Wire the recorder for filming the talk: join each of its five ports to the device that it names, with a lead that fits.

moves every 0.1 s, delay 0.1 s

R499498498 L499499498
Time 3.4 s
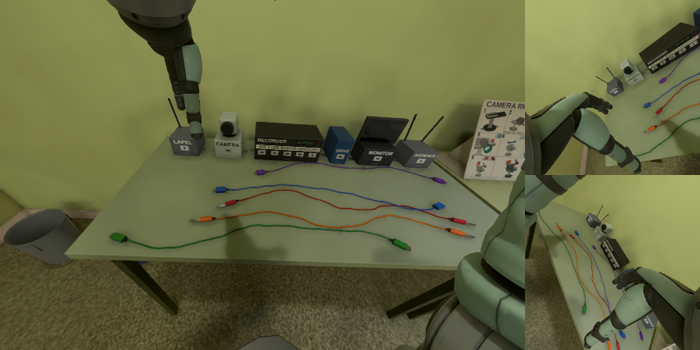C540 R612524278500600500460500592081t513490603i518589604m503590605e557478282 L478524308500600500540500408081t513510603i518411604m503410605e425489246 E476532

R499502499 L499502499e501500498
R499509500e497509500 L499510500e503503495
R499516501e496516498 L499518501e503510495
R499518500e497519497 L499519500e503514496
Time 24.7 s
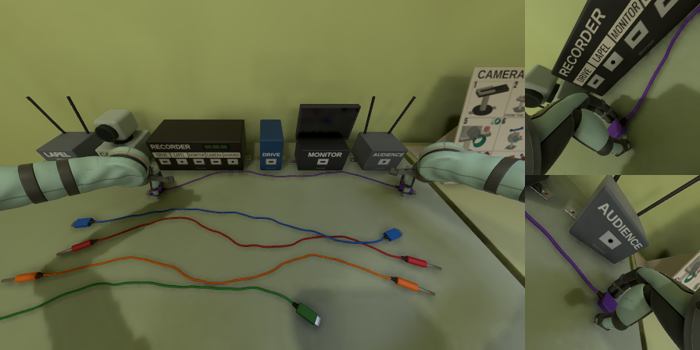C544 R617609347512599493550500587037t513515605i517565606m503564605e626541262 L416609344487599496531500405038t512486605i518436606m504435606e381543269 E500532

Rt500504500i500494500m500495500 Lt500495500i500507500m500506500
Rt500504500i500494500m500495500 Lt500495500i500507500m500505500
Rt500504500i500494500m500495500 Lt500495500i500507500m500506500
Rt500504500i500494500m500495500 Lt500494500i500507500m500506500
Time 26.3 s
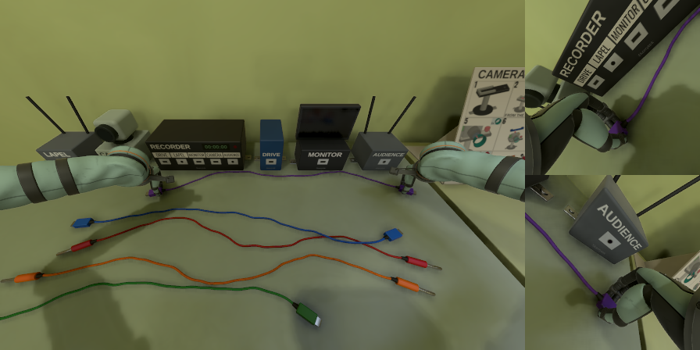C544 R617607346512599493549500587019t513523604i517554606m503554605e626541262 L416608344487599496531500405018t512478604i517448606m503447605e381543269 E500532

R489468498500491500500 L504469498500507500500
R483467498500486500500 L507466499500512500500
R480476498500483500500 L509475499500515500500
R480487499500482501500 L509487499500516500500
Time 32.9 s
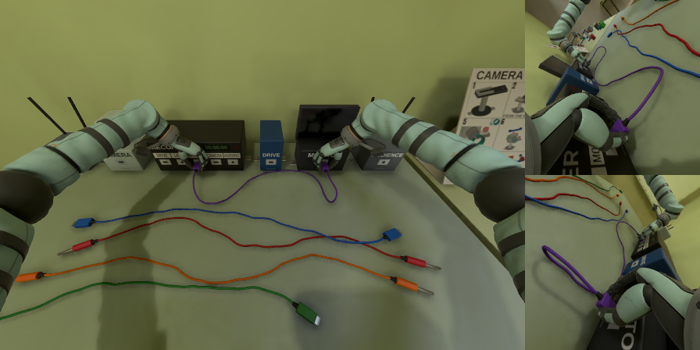C544 R554599363505599512400505502018t513523604i518553605m503554605e598552291 L445599363498600510400499497018t516478605i519447606m503447605e403553291 E500532

L498500504501502500500
L498500505
L498500505500501500500
L498499503500501500500t499475491
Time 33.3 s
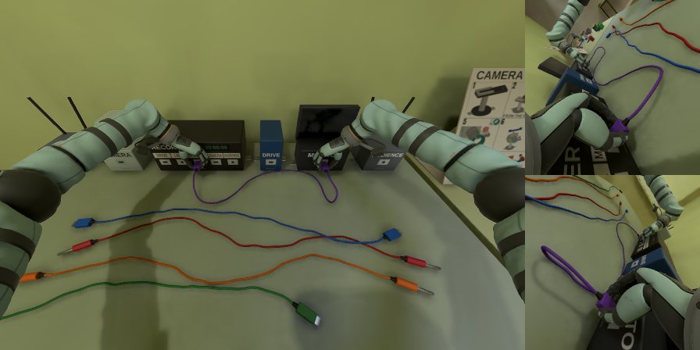C544 R554599363505599512400505502019t513523604i519553605m503554605e598552291 L444600364499599510400499500018t516477605i515447606m503447605e405554292 E500532

L498499504500501500500e510506505
L498500506500501500500
L498500506500501500500t497476491
Lt499476491i502519493m501508497
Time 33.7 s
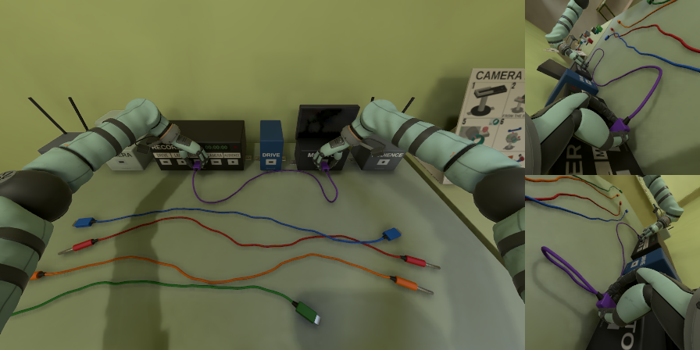C544 R554599363505599513400505502019t513523604i519553605m503554605e598552292 L444600365499600510400499503018t517477605i515447606m503447605e408556294 E500532

hold
R499499501
hold
Rt501521493i498485495m501493497
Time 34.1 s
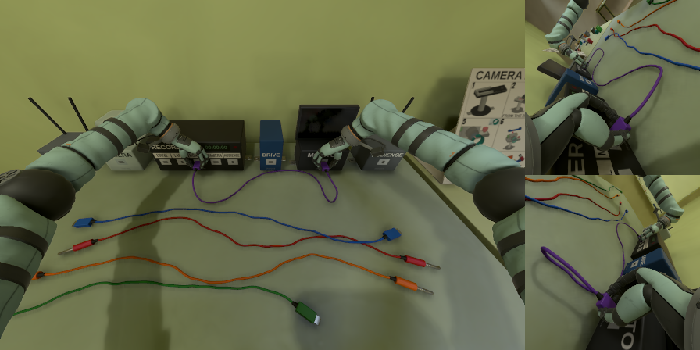C544 R554599363505599512400505502018t513523604i519553605m503554605e598552292 L444600366499600510400499503018t519477604i519447606m504447605e409555294 E500532

R500499502500499500500t501523492i498484494m501492497
R500500503500498500500t501524491
R500500504
R501500505500499500500
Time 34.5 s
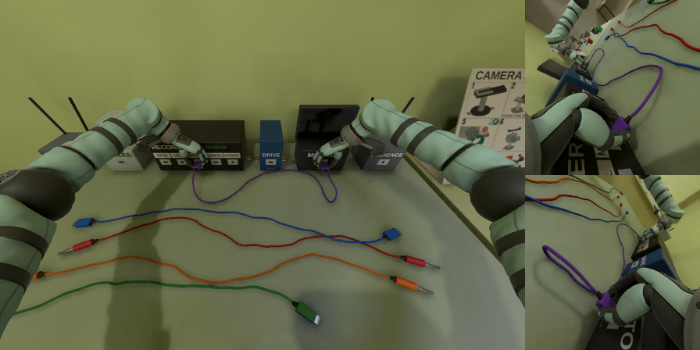C544 R554599364505599512400505500018t514523604i517554605m504554605e597552292 L444600366499600510400499503018t519477604i519447606m504447605e409555294 E500532

R501500505500498500500i500483494
R501500505
R502500506501499499500
R502500506501498499500
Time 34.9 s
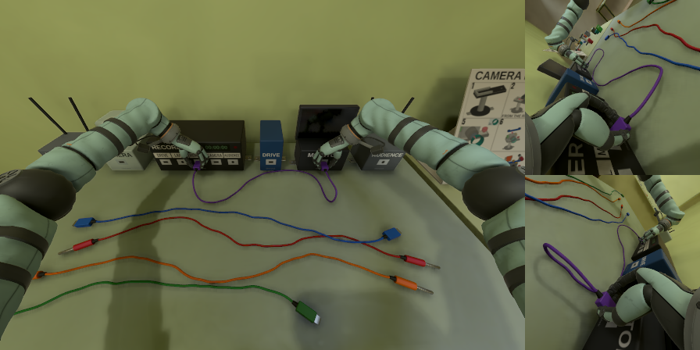C544 R554599365504599512400504498018t516524604i518554606m505554605e595553294 L444600366499600510400499503018t519477604i519447606m504447605e409556295 E500532

R502500507t497522492i498482493
R502500507500499500500
R501501506500498500500t499523492i499483494m499492497
R502500506
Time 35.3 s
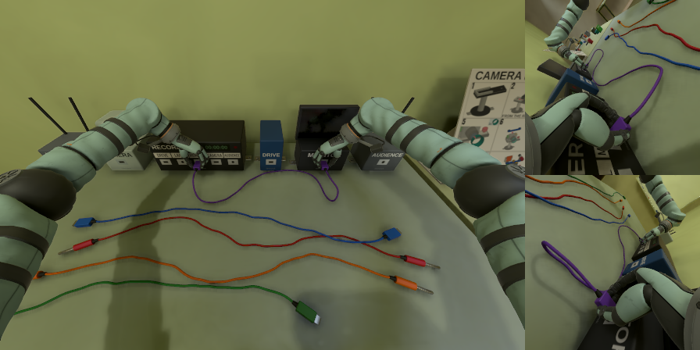C544 R554599366504599512400504495018t516524604i517554606m505554605e593553295 L444600366499600510400499503018t519477604i519447606m504447605e409556295 E500532

Re493505503
hold
hold
hold
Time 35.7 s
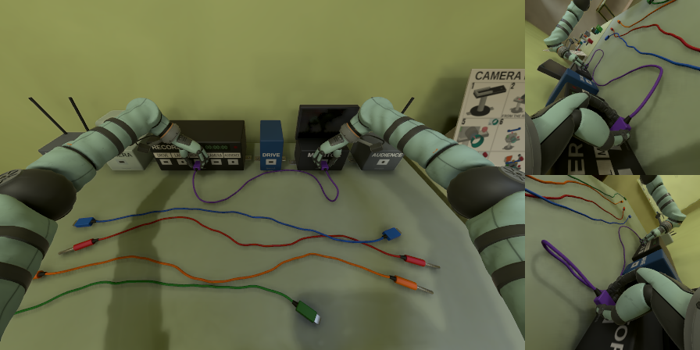C544 R554599367504599513400504494018t519525604i520555606m504555605e591555296 L444599366499600510400499503018t519477604i519447606m504447605e409556295 E500532

R500499499t498512496i498491497m500496498 L500500500t498488497i498511497m500504499
R499499496t500500499i500499500m500499500 L500500497t500501500i500501500m500501500
R499499496t501499500i500501500m500501500 L500499497i500499500m500499500
Rt501500500i501502500m500502500 Lt500501500i501498500m500498500
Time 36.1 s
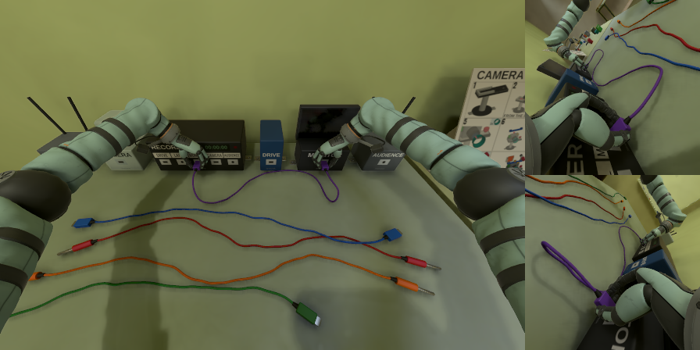C544 R554599365504599513400505494020t518522604i519555606m503554605e593554293 L444599364499600510400499503020t520479605i519446606m504446605e407555293 E500532

Rt500499500i500503500m500503500 Lt500501500i500498500m500497500
R500496497t500499500i500503500m500503500 L500497496t500502500i500497500m500497500
R500490496t498492500i500508500m500508500 L500488493501500500500t497508500i499489499m500492500
R501483493t496491500i499508500m500508500 L498478489t495508500m500491500
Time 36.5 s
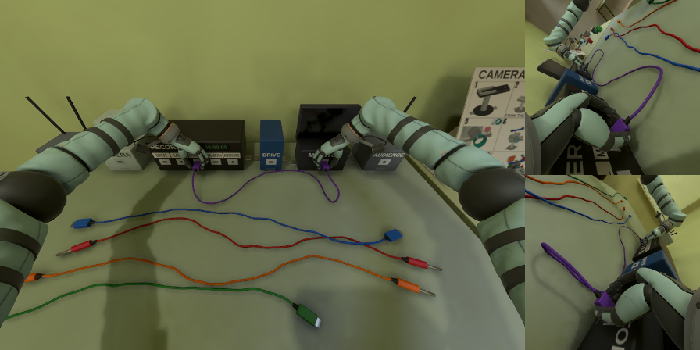C544 R554598364504599513400505494025t518521605i520558606m503558605e595554292 L444599363499600510400499503025t520481605i519443606m504443605e406555291 E500532

R502479483t496493500 L492475478501496500500t495506500i499493499
R504478475500502501500t496497500i498503499 L484477469500492500500t496502500
R512480472500507501500 L474482472500488499500t497500500i499500500
R520484474500511501500 L468488480500484499500
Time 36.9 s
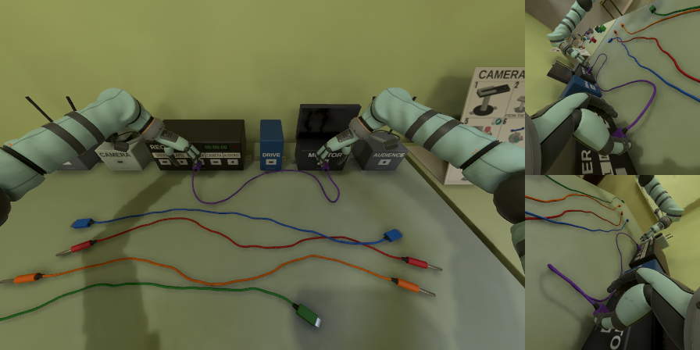C544 R556590357504599513400504497040t514513605i518565606m503565605e603550288 L439589354498599511400498494040t514487605i518435605m504435605e394550284 E500532

R522490481500513501500 L470494488500482500500
R522496488500514501500e519492481 L473498494500482500500e484492481
R519498492500514501500 L477499497500483499500e488491484
R516499492499514501500 L479499498500483500500e490494485
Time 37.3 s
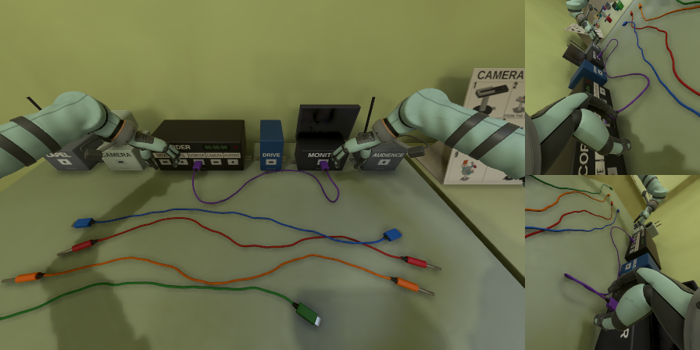C544 R566587350506599513402503518040t513513605i518566605m503565605e615546277 L426587350495599511406499467040t513487605i518435605m504435605e383547272 E500532

R515500493500514501500 L479500498500482500500
R515500494500514500500 L480500498501482500500
R514500494500513500500 L481500498501483500500
R514501494500513500500 L481500499500483500500
